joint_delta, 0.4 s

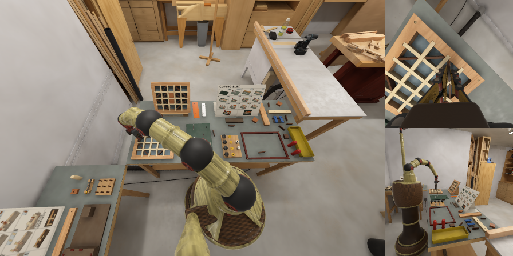R joints -42 60 21 52 0 47 -81, 588 508 915, -1 -1 -100, 83 55 -1, 7. Torso joints 416. Base. Camera 45 186 1890, 48 -11 -87, -22 -98 1

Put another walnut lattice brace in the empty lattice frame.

R500514500492500493500493 B500500500
